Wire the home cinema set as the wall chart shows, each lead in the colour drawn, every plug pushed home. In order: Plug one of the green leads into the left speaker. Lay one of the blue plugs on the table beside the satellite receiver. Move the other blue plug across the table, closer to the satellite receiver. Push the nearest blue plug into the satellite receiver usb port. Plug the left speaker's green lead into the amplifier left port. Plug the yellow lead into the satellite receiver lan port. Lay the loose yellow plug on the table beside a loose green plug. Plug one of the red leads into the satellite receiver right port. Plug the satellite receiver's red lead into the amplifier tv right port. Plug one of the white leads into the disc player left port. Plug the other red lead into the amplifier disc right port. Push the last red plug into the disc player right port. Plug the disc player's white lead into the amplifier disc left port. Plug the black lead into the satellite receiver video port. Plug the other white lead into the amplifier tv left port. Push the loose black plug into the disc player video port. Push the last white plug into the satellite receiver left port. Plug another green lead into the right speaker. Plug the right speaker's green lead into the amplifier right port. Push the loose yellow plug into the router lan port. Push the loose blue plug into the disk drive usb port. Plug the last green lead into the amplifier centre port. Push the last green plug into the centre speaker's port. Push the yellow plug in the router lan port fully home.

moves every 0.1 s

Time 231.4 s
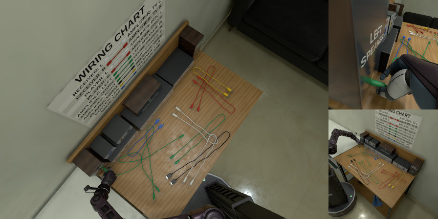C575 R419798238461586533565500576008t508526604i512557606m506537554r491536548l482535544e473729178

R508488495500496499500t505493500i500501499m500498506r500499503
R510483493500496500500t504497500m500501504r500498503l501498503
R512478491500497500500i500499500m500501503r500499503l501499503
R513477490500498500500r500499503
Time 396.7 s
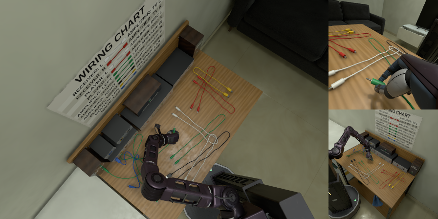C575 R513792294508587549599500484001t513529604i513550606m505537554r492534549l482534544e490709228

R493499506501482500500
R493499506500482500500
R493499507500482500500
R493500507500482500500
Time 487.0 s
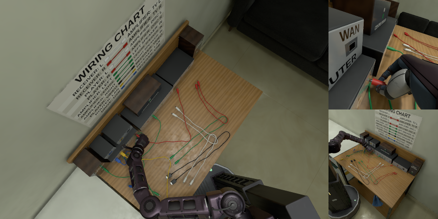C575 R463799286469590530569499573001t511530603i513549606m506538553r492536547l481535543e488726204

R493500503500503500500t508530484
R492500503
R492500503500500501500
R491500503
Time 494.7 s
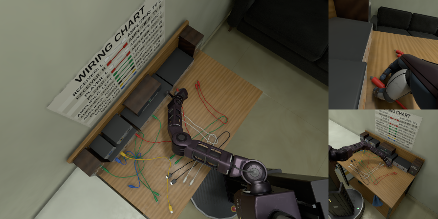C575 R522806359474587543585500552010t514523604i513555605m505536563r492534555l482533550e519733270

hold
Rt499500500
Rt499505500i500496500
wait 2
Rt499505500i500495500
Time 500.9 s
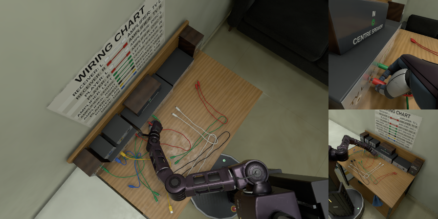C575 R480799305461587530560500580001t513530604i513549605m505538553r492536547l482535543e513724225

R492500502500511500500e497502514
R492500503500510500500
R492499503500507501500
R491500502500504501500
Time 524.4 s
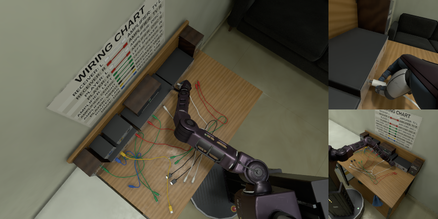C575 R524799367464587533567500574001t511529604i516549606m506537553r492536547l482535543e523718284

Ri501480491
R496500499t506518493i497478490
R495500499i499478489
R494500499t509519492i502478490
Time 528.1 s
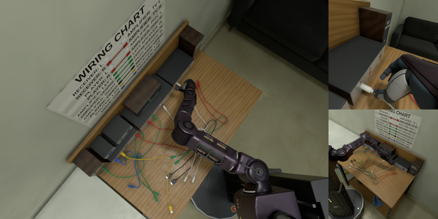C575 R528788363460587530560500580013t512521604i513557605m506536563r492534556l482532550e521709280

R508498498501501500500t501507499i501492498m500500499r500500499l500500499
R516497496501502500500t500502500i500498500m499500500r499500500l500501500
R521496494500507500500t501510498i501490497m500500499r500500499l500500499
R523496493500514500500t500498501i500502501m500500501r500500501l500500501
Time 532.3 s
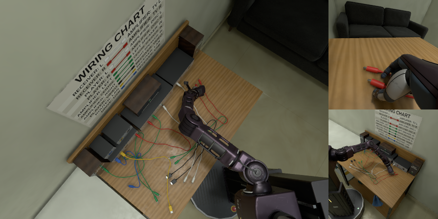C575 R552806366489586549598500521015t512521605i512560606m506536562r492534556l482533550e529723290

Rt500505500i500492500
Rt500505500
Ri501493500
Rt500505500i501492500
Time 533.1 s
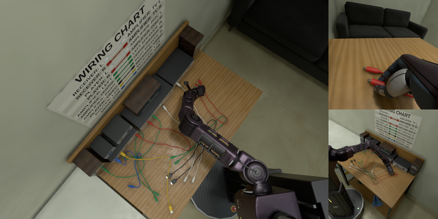C575 R552806366490586549598499521002t513528605i513550607m506536562r492534556l482533550e529723290

Rt501512496i503485494m500500498r500500497l501500498
R498501499t501517493i503481491m500500497
R498498499i503482492l501500498
R499494499t501516494m500500497r500500498l501500498
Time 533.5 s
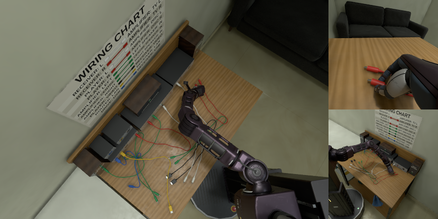C575 R551806366489587549598500521001t513529604i515549606m506536559r492534553l483533548e529723290

R500489499t501514495i502485494r500500498
R501486499t502509497i499490496m500500497r500500498l500500498
R501486499t503508498i499492498r500500498l500500498
R501487499i501492498m500500497r500500498l500500498
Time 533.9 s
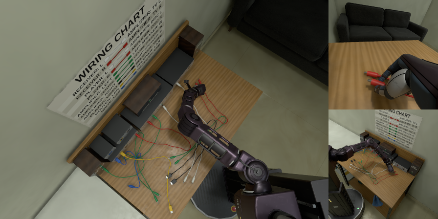C575 R551800366489587549598500521002t513528604i513549606m506537556r492533551l483533546e528718290

R500491499r500501498
Rm500501498l500501499
hold
hold
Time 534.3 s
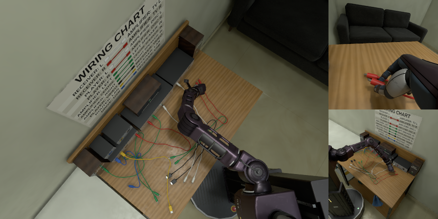C575 R551799366490587549598500521002t514528605i513549606m506537554r492534549l482534544e527716290

R496493496500498500500r499501499l500501499
R492487492500495500500
R486486485500490500500
R480488481500486500500
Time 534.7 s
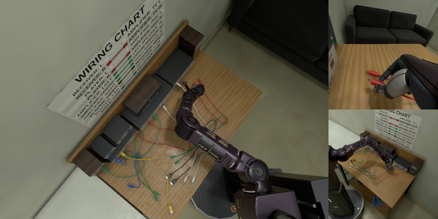C575 R546794362484587547595500532002t514528605i513549606m506538554r491535548l482534544e524712285

R478491480500484500500
R478494480500483500500
R478497480500483500500
R479500480500483500500
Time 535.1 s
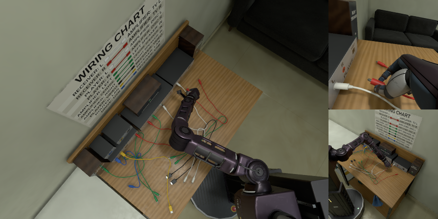C575 R536792353473587542584500555002t514528605i513549606m506538554r491535548l482535544e518710274

R479504480500483500500
R477506481500483500500
R474510484500483500500
R473512489500485500500
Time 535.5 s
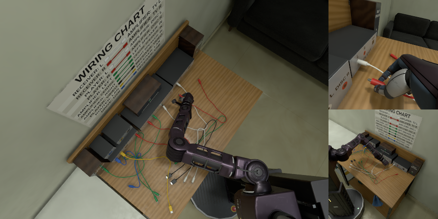C575 R525796346463587534567500574002t514528605i513549606m506538554r491535548l482535544e514716263

R476510498500491500500
R481506506
R490502507
hold
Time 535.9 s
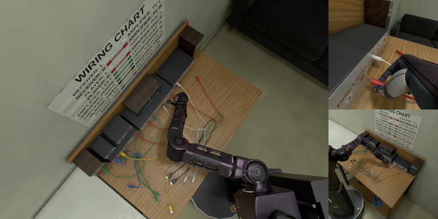C575 R518798348462587532564500577002t514528605i513549606m506538554r491535548l482535544e514719264

hold
hold
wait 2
R501500499
hold
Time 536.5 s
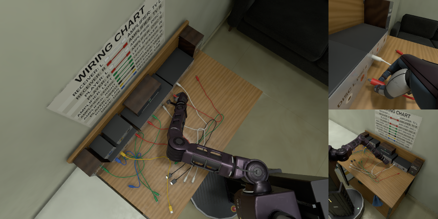C575 R518798348462587532564500577002t514528605i513549606m506538554r491535548l482535544e514719264

R501500499
hold
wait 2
R498499502501498501500t500509497i502490496
R495499504501497502500r500501499
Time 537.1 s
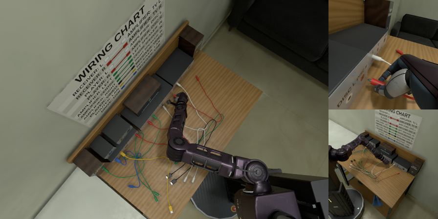C575 R518799348461586532563500578002t514528605i513549606m506538554r491535548l482535544e514719264

R495499504t500510497
R496499503m500500499
R497499501
R497499501500502500500
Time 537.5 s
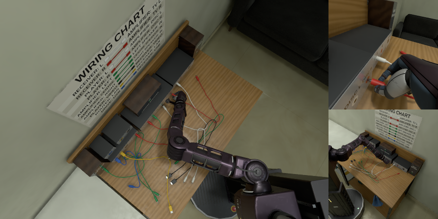C575 R516799350460586531562500579002t513528605i514549606m506538553r491536548l482535543e515719265

R496499501500504500500
R496500501500504501500
R497500500t503512496i502488496
Rt504513495i502486495l500501499
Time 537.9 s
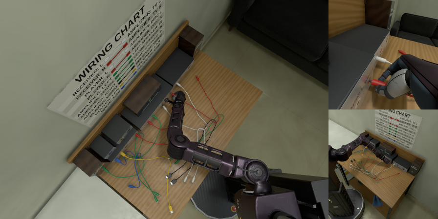C575 R515799350461586533565500576002t511529604i513549606m506538553r491536548l482535543e515718266

Rt504515494i502484494
R498499500t504516494i503482493
R498499500t505520492i504479491
R496500500501500500500i504478491
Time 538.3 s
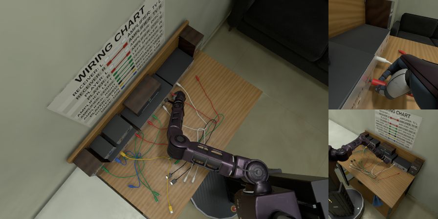C575 R515799350461586533565500576001t512530604i513549606m506538553r491536547l482535543e515718266

R494500500
Rr500500499
R496500501
R496500501
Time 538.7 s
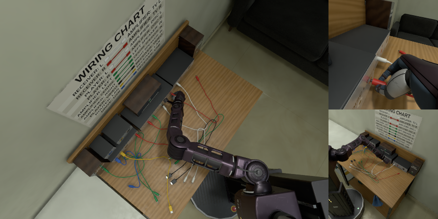C575 R514799350462586534566500575001t512530604i513550606m506537553r491536547l482535542e515719266

hold
hold
R494499500t506524489i505473486
R492500500t507525488i506471485
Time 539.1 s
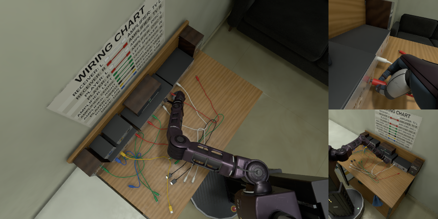C575 R514799350462586534566499575001t512530604i513550606m506537553r491536547l482535542e515719266

R492500501
hold
hold
hold
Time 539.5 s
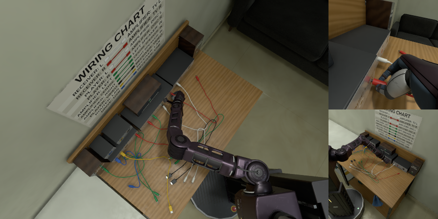C575 R514798350462586534566499575000t512531603i513550606m506537553r491536547l482535542e515719266

R491500501t507528486i507469482
R490500501i507468482
R490501501
hold
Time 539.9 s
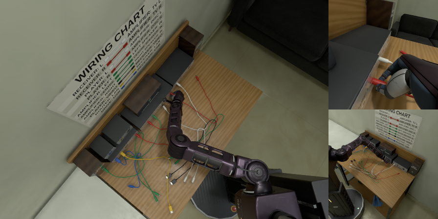C575 R513799351462586534566499575000t512531603i513550606m506537553r491536547l482535542e515719267

hold
R497500500500498501500t506522490i505474488
R501500500t502508497i502491497
R502500500500497500500t500499500i500501500
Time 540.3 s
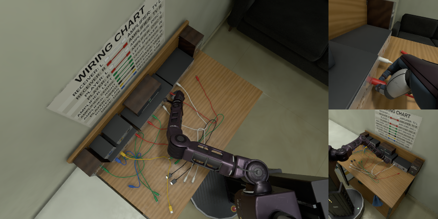C575 R513799351461586533565500576001t512530604i513551606m506537553r491536547l482535542e515719267

R502499500t499497500i499503500
R503496499499498499500t499495500i499505500
R505493498499498499500t500492500i499507499m500501503r500499503l500499503
R507489495500498500500i500505499m500499503
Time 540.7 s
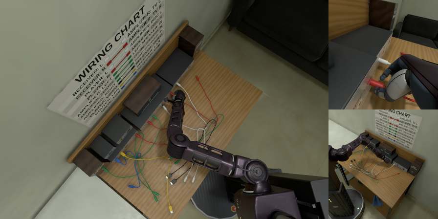C575 R515797351461587531562500578011t512524604i512557606m506538554r491535548l482535544e515717267

R509484493500498500500t501496500i500502499m500499507r500499506l501498505
R511479491m500500504r500499503l500499502
R512477490500499500500t500500501i500499500m500500503l501498503
R509485493m500500502r500500502
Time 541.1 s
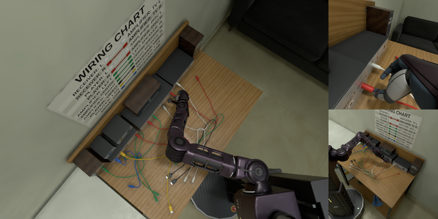C575 R519788347460587530561500580013t512521604i512558605m506537559r492534552l482533548e514711263

Rl501499502
Rm499500502r500500502
Rm499500502r500500502
R502499500t500502500l500501501
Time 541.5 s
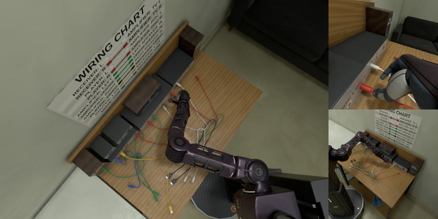C575 R519788347460587530561500580013t512521605i513557605m505536562r492534555l482532549e513710263

R508497504t501508498i501493499l500501500
R517496509500501500500t500502500i500499500l500501501
R526495516500506500500t500499500i500499500
R533495521500510500500
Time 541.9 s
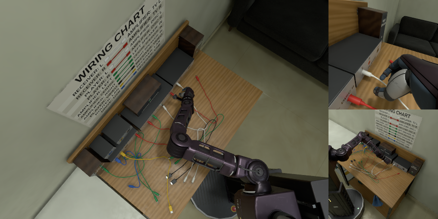C575 R528787352462587532565500576009t513524604i513555605m505536562r492534555l482533550e515709267

R539496523500514500500
R541497524500517500500
R542500525500518500500
R540502525501518500500
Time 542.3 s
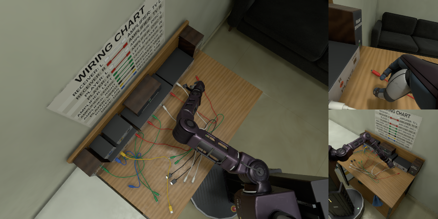C575 R545787364471587541582500558010t512523604i513555605m505537562r492534555l482533550e522706281

R538506524501517500500
R534509523500515500500
R523513519500511500500
R509515514500507500500
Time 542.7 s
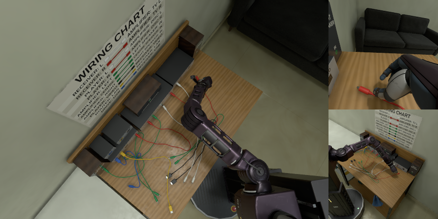C575 R558792373480587545591500541010t512523604i513555605m505537562r492534555l482533550e531709294

R502509507
hold
hold
hold
hold
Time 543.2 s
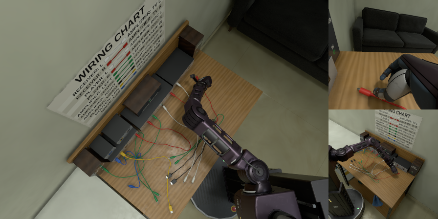C575 R558793375480587546592500539010t512523604i513555605m505537562r492534555l482533550e533711296

hold
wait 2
R495510505500499500500
R491520512500498500500
R492523513500498500500
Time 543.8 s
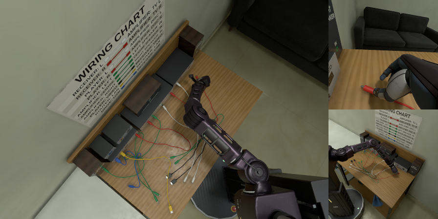C575 R556798377480587545591500540010t512523604i513555605m505537562r492534555l482533550e535716298

R494521510
R497517505501499500500
R499513501
R500507498
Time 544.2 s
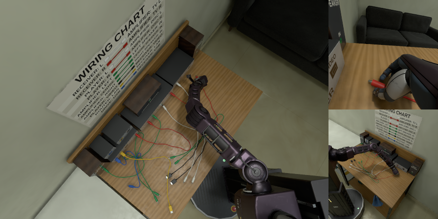C575 R554806380480587546591499542010t512523604i513555605m505537562r492534555l482533550e538724299

hold
hold
Rt498500500
Rt498505500i500496500
hold
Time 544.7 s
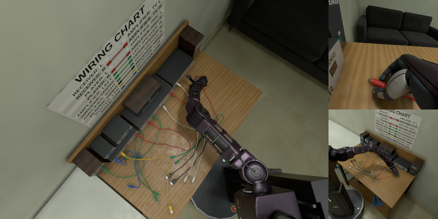C575 R554806380479586546591500542008t514524605i513554605m505537562r492534555l482533550e538725299

Ri500496500
Rt498506500i500495500
Rt498506499
Rt498507499i500495500
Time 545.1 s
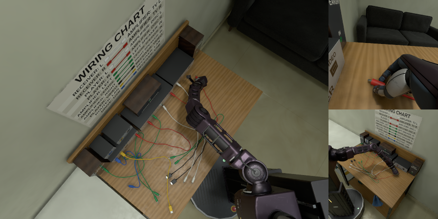C575 R554806380479586546591500542004t514527605i513550606m505537562r492534555l482533550e538725299

R501501500t499506498i501496499
Rt499512496i501491496m500500498r500500498l500500498
Rt500518494i503485494m500500497
Rt500518493i503484493r500500497
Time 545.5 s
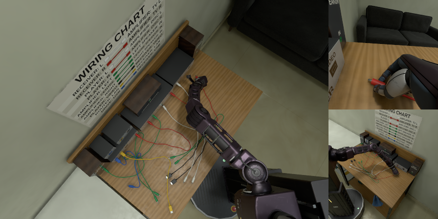C575 R554806380479586546591500542002t514528605i514549605m505537560r492534554l482533549e538725299

R501500499m500500497l501500498
R501497499r500500498
R501493499t500517494m500500497r500500498l501500498
R500489499t500514495i502487495r500500498l500500498
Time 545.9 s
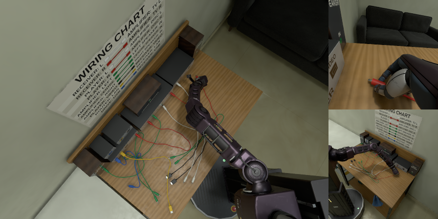C575 R554804380479587546591500542001t514529604i513549605m505537557r492534551l483533546e538723299

R500487499t500509497i501491497m500500497r500500498
R500486498t500508498i501493498r500500498l500500498
R500486499m500500498r500501498
R501491499l500501499
